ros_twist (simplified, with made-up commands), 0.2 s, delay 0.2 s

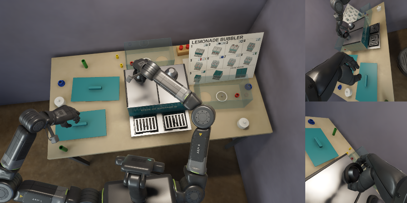R 695 -58 223, 0 0 -100, 94 34 -1, 70, tips 15 6 125, 21 90 125, 4 91 125, -13 85 122, -27 87 109. L 441 273 301, -4 5 -100, -57 82 7, 17, tips 15 -31 125, 20 -63 125, 4 -63 125, -12 -63 122, -28 -65 109. Base. Camera 98 -47 1343, 36 -5 -93, -12 -99 1

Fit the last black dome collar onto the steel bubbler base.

right_twist: {linear: {x: -0.001, y: 0.000, z: -0.041}, angular: {x: 0.00, y: 0.00, z: 0.00}}
right_gripper: {position: 0.055}
right_thumb: {thumb_x: 0.000, thumb_y: 0.000, thumb_z: 0.000}
right_index: {index_x: 0.000, index_y: 0.000, index_z: 0.000}
right_middle: {middle_x: 0.000, middle_y: 0.000, middle_z: 0.000}
right_ring: {ring_x: 0.000, ring_y: 0.000, ring_z: 0.000}
right_little: {little_x: 0.000, little_y: 0.000, little_z: 0.000}
left_twist: {linear: {x: -0.002, y: 0.001, z: 0.001}, angular: {x: 0.00, y: 0.00, z: 0.00}}
left_gripper: {position: 0.017}
left_thumb: {thumb_x: 0.000, thumb_y: 0.000, thumb_z: 0.000}
left_index: {index_x: 0.000, index_y: 0.000, index_z: 0.000}
left_middle: {middle_x: 0.000, middle_y: 0.000, middle_z: 0.000}
left_ring: {ring_x: 0.000, ring_y: 0.000, ring_z: 0.000}
left_little: {little_x: 0.000, little_y: 0.000, little_z: 0.000}
cmd_vel: {linear: {x: 0.000, y: 0.000}, angular: {z: 0.00}}
